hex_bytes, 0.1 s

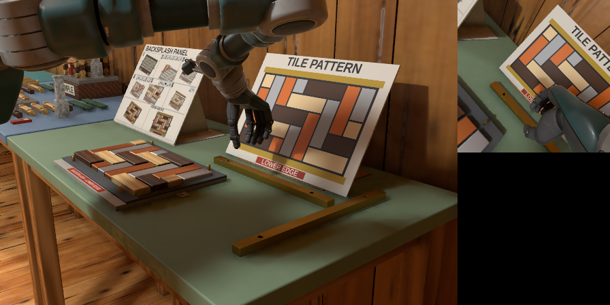R 30 288 1051, -1 100 0, 62 1 78, 34, tips 15 22 125, 21 72 126, 4 71 125, -12 72 122, -28 74 109. Base. Camera 1232, 0 29 96, 100 2 0

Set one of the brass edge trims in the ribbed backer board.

76A82D86D7F47FB897A5C800800800800800800800800800800800800800800800800800800
